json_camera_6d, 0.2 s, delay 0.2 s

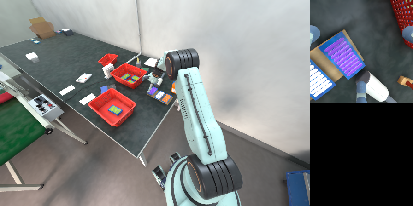R -52 -163 922, -38 38 84, 7 -90 43, 123, tips 0 -70 147, 60 35 147, -60 35 147. Base. Head -33 52. Camera 732, 0 -62 -79
{"arm": {"position": [-0.052, -0.163, 0.922], "rotation": [-0.923, -0.223, -0.315, 0.070, -0.899, 0.433], "gripper": 0.123, "thumb": [0.000, -0.070, 0.147], "index": [0.060, 0.035, 0.147], "middle": [-0.060, 0.035, 0.147]}, "base": [0.000, 0.000, 0.000], "head": [-0.575, 0.905]}

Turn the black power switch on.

{"arm": {"position": [-0.050, -0.165, 0.931], "rotation": [-0.923, -0.229, -0.310, 0.078, -0.898, 0.433], "gripper": 0.140, "thumb": [0.000, -0.078, 0.147], "index": [0.068, 0.039, 0.147], "middle": [-0.068, 0.039, 0.147]}, "base": [0.000, 0.000, 0.000], "head": [-0.575, 0.905]}
